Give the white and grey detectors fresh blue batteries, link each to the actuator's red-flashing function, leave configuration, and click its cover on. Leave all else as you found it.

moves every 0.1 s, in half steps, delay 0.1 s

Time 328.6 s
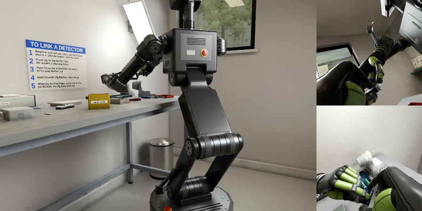C507 R460491662430570488483500599024t515520624i515573625m506543575r490540567l478539559e562454683 L456494662589542516459591492001t516464624i516442625m507455563r490458556l478458551e436504591

hold
hold
hold
R504498499
R506500500
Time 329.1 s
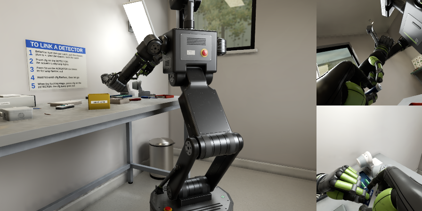C507 R460490662430570488484500599024t515520624i515574626m506543575r490540567l478539559e562454683 L456493662589542516458591492001t516464624i516442625m507455563r490458556l478458551e436504591

R506500500t500505500i500494499
hold
hold
Rt500499500i500499500
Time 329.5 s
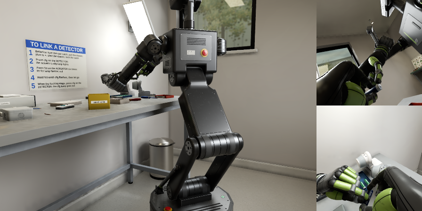C507 R460491663430570488484500599019t515523624i515572625m506543575r490540567l478539559e563454683 L456493662589542516458591492001t516464624i517442625m507455563r490458556l478458551e436504591

R503500497t500503499i500495499m500500499r500500499
Rt501508498i501491498m500500497r500500497l501500497
hold
Rt500509499i501489498m500500497r500500497
Rm500500497r500500497l501500498
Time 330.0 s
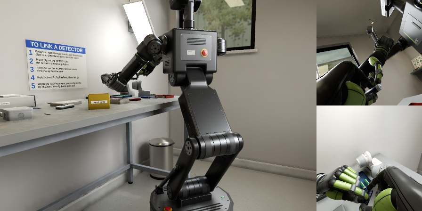C507 R460491663430570488484500599019t515524624i515572625m507543572r490540564l479539557e563454683 L456493662589542516458591492001t516464624i517442625m507455563r490458556l478458551e436504591

R503500497m500500497r500500497l501500498
Rm500500497r500500497l500500498
Rm500500497r500500497l500500498
hold
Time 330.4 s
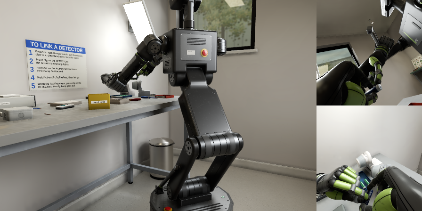C507 R460491663430570488484500599019t515524624i515572626m507544568r490540561l479539555e563454683 L456493662589542516458591492001t516465624i517442625m507455563r490458556l478458551e436504591

Rm500500497r500501497l500501498
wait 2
Rm500501498r500501499l500501499 Lt500492497i501508497
Lt500499500i500500501
Lt500502500i500498500
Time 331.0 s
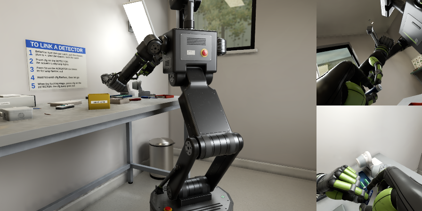C507 R460491663430570488484500599019t515524624i515572626m507544564r490541557l478541552e563454683 L456493662589542516458591492002t517465624i517442625m507455563r490458556l478458551e436504591

Rm500501499r499501499l500501499 Lt500503500i500495500
Rt501507498i501491498 Lt499505499i499494499m500500502r500501502l500501501
Rt500504499i500495499m500500501l501500500 Lt499505499i499495500m500503504r501503503l500500503
Rt500503499i500496499m500499503r500500502l501499502 Lt499503500m500500505r500502506l501502505
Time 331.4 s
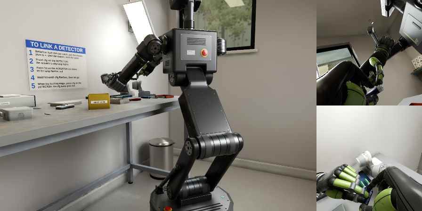C507 R460491662430571488483500599020t515523624i515571625m507545563r490542556l478542551e563454683 L456493662589542516459591492009t516470624i516437625m507455564r490458557l478459552e436504591

R503496500 Lt499501500m500500504r500501504l501501503
Rm500499503r500500503l500499502 L492492497i499499500m500500507r500500503l501502504
Rl500499502 L470482492499500501500r500500502
L466474496493492513500m500500505r500500502
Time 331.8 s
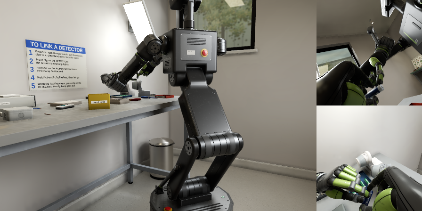C507 R460491662430571488484500599020t515522624i515570625m507544566r490542558l478541553e563454683 L455493662589542516459591492012t515472624i516435625m507456569r490460562l479460556e435503591

L483474505482482528500r500500502l500500502
R513498502 L504478513477474539500r500500502
R534498506 L519484517474470545500r500500502
R551508518501502501500e544502516 L528486520471468547500e465458464
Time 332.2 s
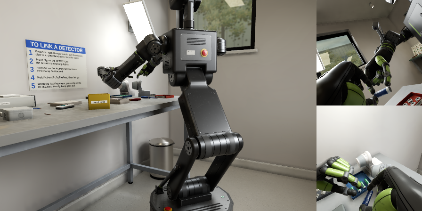C507 R461491663430571488484500599020t515522624i515571625m507544567r490542560l478540554e563454683 L450489664578560520445580477012t515472624i515434625m507457574r490460565l478461559e429498587

R557522537e558508520 L529488525471466547500e467450477
R562536556500502500500e573518519 L528488526471466547500
R572548572e590526516 L528490526472468546500
R578554581500504500500e597522512 L528490526474466545500
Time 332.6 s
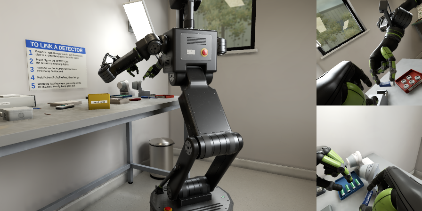C507 R475497673430570490485500599020t515522624i515570625m507544567r490542560l478540554e582458688 L455487670541590517430543443012t515472624i515434625m507457574r490460566l478461559e420485583

R578556581500504500500e596522505 L531490526474464542500
R576556579501504499500e589522498 L529490527477460539500
R575554578501504499500m500500501e582516493 L529490530482456536500
R564544566i501496499 L532488533489450529500
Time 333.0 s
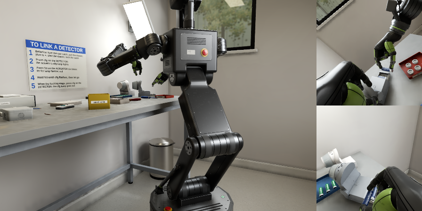C507 R490509688430571491488500599020t515522624i515570625m507544567r490542560l478540554e598461688 L459486675511599507439512422012t515472624i515434625m507457574r490460566l478461559e419478591

R547534549500502500500 L532490536494446525500
R529518527 L533490537500444523500
R513506510 L533490540504440521500
L530490537505444517500
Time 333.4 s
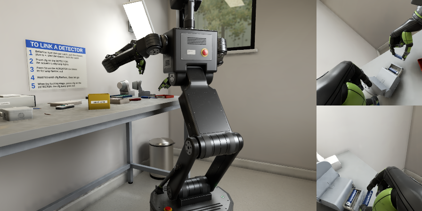C507 R500517700430571492489500599020t515522624i515570625m507544568r490542560l478540554e610464686 L465485683489599501474498404012t515472624i515434625m507457574r490460566l478461559e423473606

L526490530505452514500
L518494519504466510500
L508496509
hold
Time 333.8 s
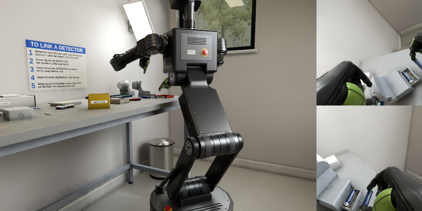C507 R501517700430571493489500599020t515522624i515570625m507544568r490542560l478540554e610464686 L471483690478598498511500401012t515472624i515434625m507457574r490460566l478461559e432471621

L500498497500500500500
L500498497
hold
hold
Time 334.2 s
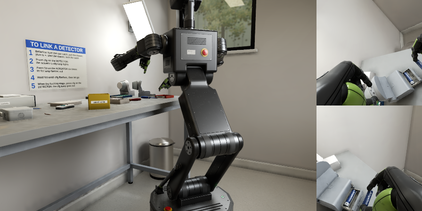C507 R500517700430571493489500599020t515522624i515570625m507544568r490542560l478540554e610464686 L470483690478597498511500401012t515472624i515434625m507457574r490460566l478461559e433471621

hold
R499498499
hold
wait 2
R479504498t500506499i500494499m500500499
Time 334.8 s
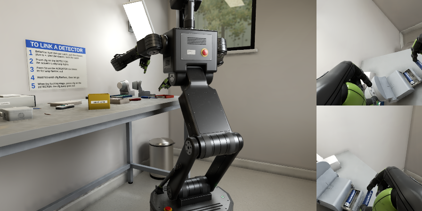C507 R500517700430571493489500599020t515522624i515570625m507544568r490542560l478540554e610464686 L470483690478598498511500401012t515472624i515434625m507457574r490460566l478461559e433471621

R458512499t501507499r500500499l501501499
R449516499m500501498e446512505
R453516500499498499500i501494499r500500498e450506503
R472516499e467508501
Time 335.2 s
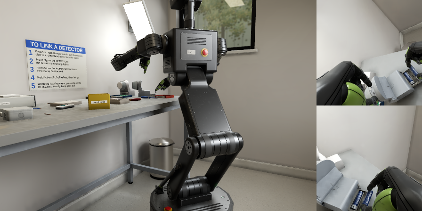C507 R490520701430571492488500599020t515523624i515571625m507545566r490542559l479541553e599466687 L470483690478598497511500401012t515472624i515434625m507457574r490460566l478461559e433471621

R489516497e484512498
R497514497e492514497
R501512499i501493499m500500499r500501499l500500499e497510497
R503512497e497512497
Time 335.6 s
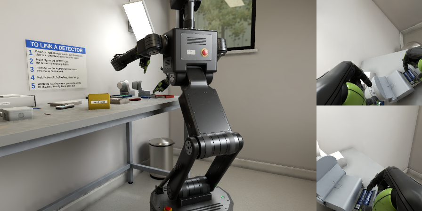C507 R488523701430571492488500599020t516523624i515571625m507545566r490542558l479541553e597468687 L470483690478598498511500401012t515472624i515434625m507457574r490460566l478461559e433471621

R503514497t500508498i501492498m500500498e497512497
R501514499t500509498i501490498r500500499l500501499e497512497
R503512500t500508498i500492498e497510497
R504510499t500510498i501491498m500500499e499506499
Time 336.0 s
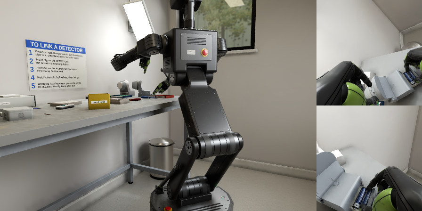C507 R488526701430571492488500599020t516523624i516570625m507545564r490543557l478542552e597471686 L470483690478598498511500401012t515472624i515434625m507457574r490460566l478461559e433471621

Rt500512498i501489498r500501499e497502500
Rt500513497i501488497
Rt500515497i501486497
Rt500516496i501485496
hold
Ri501486496
R500502497t499511498i500490498m500500502r500499502l501499501
R500498497t499503499i499499499m500499507r500499503l501499503
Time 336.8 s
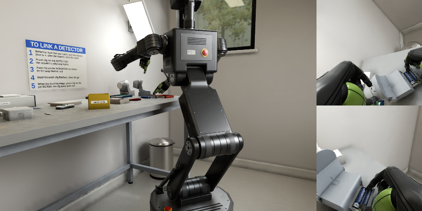C507 R489526701430571492488500599020t516522624i516570625m507545563r490543556l478542551e597471686 L470483690478598498511500401012t515472624i515434625m507457574r490460566l478461559e433471621

Rt499497500i499505500m500499507r500498508l501498504
R501498499500502500500t499496500i499506500m500500506r500498507l501498507
R502488496500504500500t499495501i499506501m500500506
R500480494500508500500t499494500i499507501
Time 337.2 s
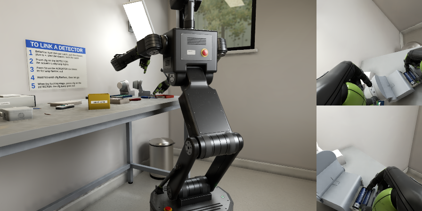C507 R488526701430571492488500599020t516522624i516571625m507544570r490541563l479540556e597471686 L470483690478598498511500401012t515472624i515434625m507457574r490460566l478461559e433471621

R500484494t499494500r500500502l500500501
Rt499499500i501500500r500500501
Rt500501500i500498500
Rt500506500i500493500
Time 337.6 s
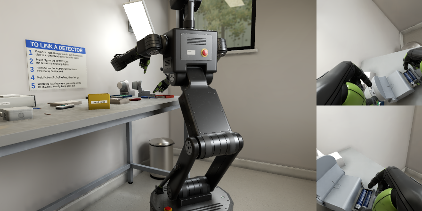C507 R488524700430571494492500600029t515517624i515577626m507544575r490540566l479539559e597470686 L470483690478598498511500401012t515472624i515434625m507457574r490460566l478461559e433471621

Rt500506500i500494500
Ri500494500
Rt500504500i500495500
Rt500504500i500496500
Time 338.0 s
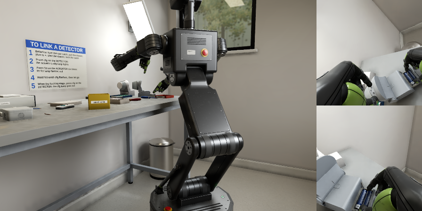C507 R488524700430571494492500600019t515522624i515570626m507544575r490540566l479539559e597470686 L470483690478598498511500401012t515472624i515434625m507457574r490460566l478461559e433471621

Rt500504500
Rt500504499i500494499m500500499
Rt500502500i500499500
hold
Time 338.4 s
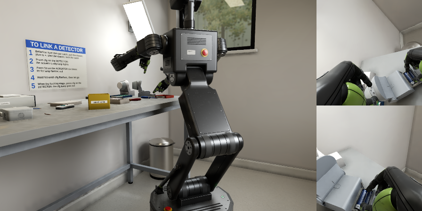C507 R488524700430571494492500600012t515527624i515564625m507544574r490540566l479539559e597470686 L470483690478598498511500401012t515472624i515434625m507457574r490460566l478461559e433471621

R501504499
R501510499m500500501
R501512499
R501510499
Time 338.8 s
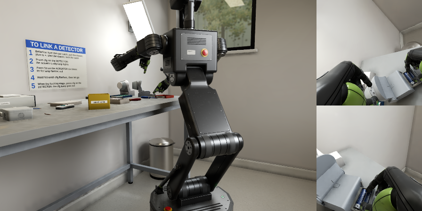C507 R488525700430571494492500600012t515527624i515566626m507544574r490540566l479539559e597471686 L470483690478598498511500401012t515472624i515434625m507457574r490460566l478461559e433471621

R501508499
hold
hold
Rt499500500
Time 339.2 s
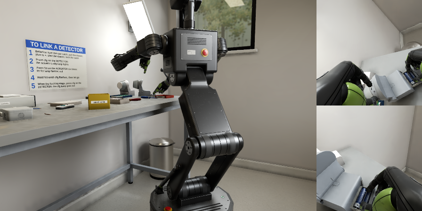C507 R488526700429571494492500600012t516527624i516566626m507544575r490540566l479539559e597472686 L470483690478597498511500401012t515472624i515434625m507457574r490460566l478461559e433471621

Ri499501500
hold
R501500499i499501499
R501488499e498484504
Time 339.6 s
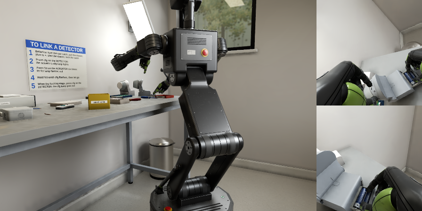C507 R488526700429571494492500600012t515527624i515566626m507544575r490540566l479539559e597472686 L470483690478598498511500401012t515472624i515434625m507457574r490460566l478461559e433471621

R504472499t498500500
R511464500t499500500
R517466500i500500501
R513478499t501500500
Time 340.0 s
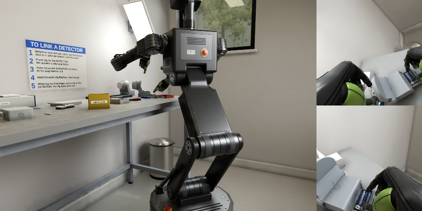C507 R489521700430571494492500600013t514527624i515566625m507544575r490540566l479539559e598468687 L470483690478598498511500401012t515472624i515434625m507457574r490460566l478461559e433471621

hold
hold
hold
Lt500501501i500498501m499500501
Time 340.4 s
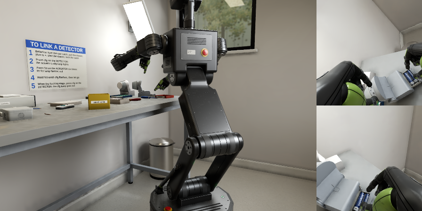C507 R491519700430571494492500600013t515527624i515567626m507544575r490540566l479539559e600467687 L470483690478598498511500401012t515472624i515434625m507457574r490460566l478461559e433471621

R501498499 Lt499509502i500488502m499499511r500501505l501500501
Lt499523502i499475502m498490532r499497527l501502514
Lt500533499i502471499m498462546r496471551l499490538
Lt501530497i503476497m497441537r497444549l494458546
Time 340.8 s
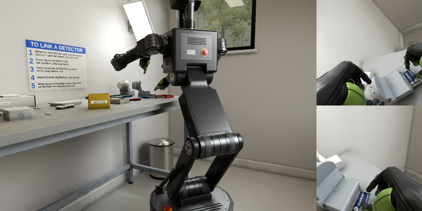C507 R491519700430571494492500600013t515527624i515567626m507544575r490540566l479539559e600467687 L470483690478598498511500401039t514488627i514415628m505453598r490461584l480463569e433471621

Li503484496m499449517r499442526l492438528
Li504492498m501477502r501460504l495450505
Lm501491499r501481498l499475494
Li503499500l500490495
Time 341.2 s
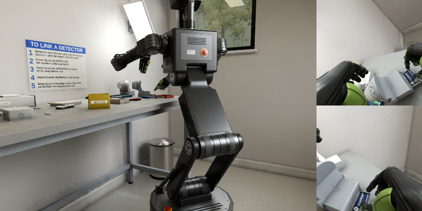C507 R491519700430571494492500600013t515527624i515567626m507544575r490540566l479539559e600467687 L470483690478598498511500401096t515511623i519395624m504398625r488398622l472403606e433471621

Lm500496500
Rt504502500i500503500
Rt528514497i499518500m499501514r500499505l500500501
Rt547533485i500550491m496530546r498509534l500499513
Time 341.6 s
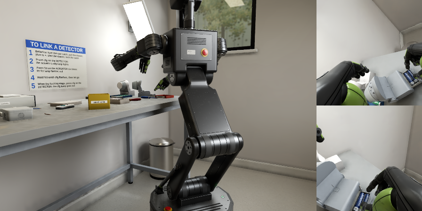C507 R491519700430571494492500600013t516528625i515567626m507544575r490540566l479539559e600467687 L470483690478598498511500401096t515512623i521394624m504394625r488393622l472396602e433471621

Rt545550469i505563479m496583543r494551554l492521540
Rt520557457i510551476m495600513r493595531l481564537
Rt495546463m502574485r495588500l480577513
Rt486527477i507509492m503530483l487558488
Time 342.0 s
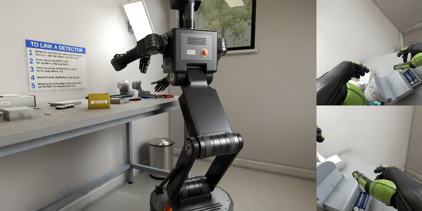C507 R491519700430571494492500600033t570577596i519631609m502618624r485589622l472561601e600467687 L470483690478598498511500401096t515512623i521394624m504394625r488393622l472396602e433471621

Rt491509493i504501499m503506495l497523487
Rt497497505i503493506m501475514r500493505l500505496
Rt494489514i503486512m500420512r503450517l503478513
Rt486483517i502475517m501398472r506408493l513435507
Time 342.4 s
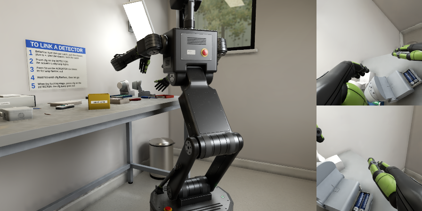C507 R491519700430571494492500600018t557600578i527635605m505631619r483632609l459617591e600467687 L470483690478598498511500401096t515512623i521394624m504394625r488393622l472396602e433471621

Rt478481514m501425444r506415452l518422474
Rt483488506m501472450r505455439l513448452
Rt490493502i500494503l507485461
Rt497498499m500500493l503500486
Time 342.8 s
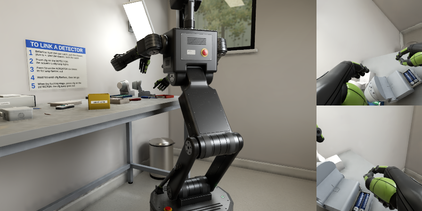C507 R491519700430571494492500600000t535581594i529613620m505539570r490537565l477536564e600467687 L470483690478598498511500401096t515512623i521394624m504394625r488393622l472396602e433471621

Rt499497500m500501495r500500497l501501495
R504498502503494494500l501500497 L502498496501502501500
R510498504510480482500t499499501l500500498 L500498494501504501500
R514498509516470471500l500500499e493440510 L499498493499504501500
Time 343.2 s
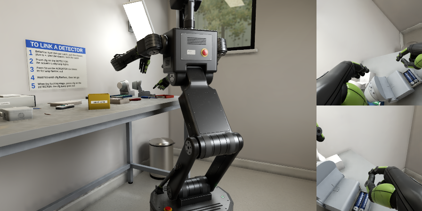C507 R491519700431572493490500600000t533579594i529610622m506540565r490538559l478537556e600466687 L470483690478597498510500401096t515512623i521394624m504394625r488393622l472396602e432471621

R517498509519464465500e484424510
R517500509519460462500e477418508
R517502509519458459500
R517500509521458461500
